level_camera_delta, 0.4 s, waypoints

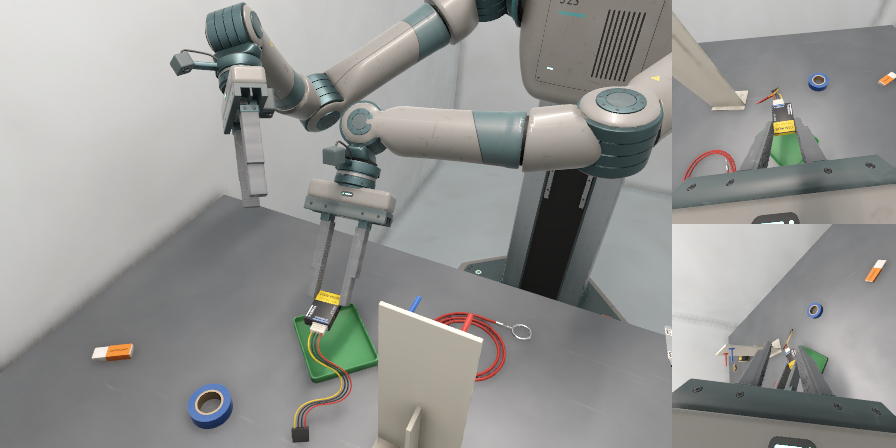R -136 401 589, 12 65 -75, -35 74 58, 46. L -36 552 535, -26 73 -63, -93 0 38, 39. Camera 664, -3 62 79, 100 5 0

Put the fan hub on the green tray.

R500500500501500500500 L505566515499502500490
